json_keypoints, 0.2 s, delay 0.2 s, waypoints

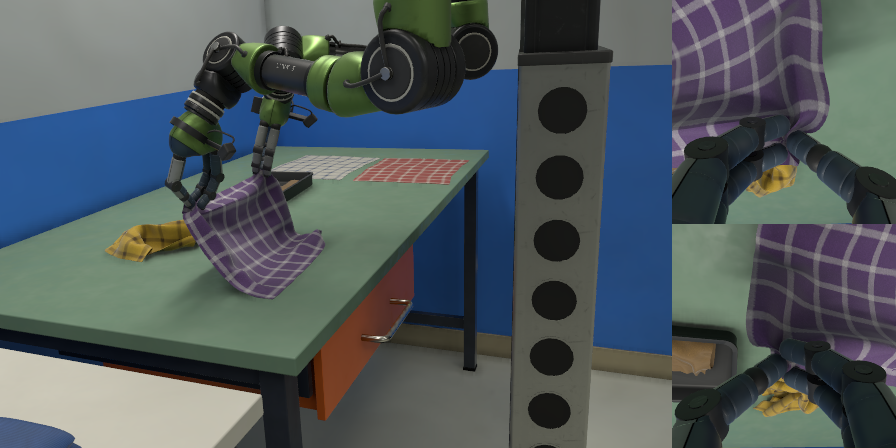R 431 -133 952, 26 14 -96, -24 97 8, 0, tips 0 -6 145, 12 6 147, -12 6 147. L 460 99 947, 22 -18 -96, 49 87 -5, 0, tips 0 11 145, 12 -4 147, -12 -4 146. Base. Camera -69 1060 1204, 27 -92 -28, -96 -27 -5
{"right": {"points": [399.4, -149.9, 1066.8, 432.9, -142.5, 951.4, 428.1, -123.1, 953.0], "thumb": [0.0, -6.3, 145.1], "index": [11.5, 5.7, 147.0], "middle": [-11.5, 6.2, 146.8]}, "left": {"points": [433.2, 121.4, 1062.1, 464.8, 108.1, 946.7, 455.1, 90.7, 947.7], "thumb": [0.0, 10.8, 144.7], "index": [11.5, -4.5, 147.0], "middle": [-11.5, -3.9, 145.8]}, "base": [0.0, 0.0, 0.000]}

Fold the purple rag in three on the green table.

{"right": {"points": [414.9, -149.8, 1131.0, 462.6, -142.4, 1020.7, 457.3, -123.1, 1021.5], "thumb": [0.0, 8.6, 137.9], "index": [11.5, -6.9, 141.0], "middle": [-11.5, -6.2, 141.1]}, "left": {"points": [451.2, 125.8, 1125.0, 491.9, 110.1, 1012.7, 482.0, 92.1, 1013.5], "thumb": [0.0, -2.6, 138.9], "index": [11.5, 7.7, 141.6], "middle": [-11.5, 5.6, 141.5]}, "base": [0.0, 0.1, 0.000]}
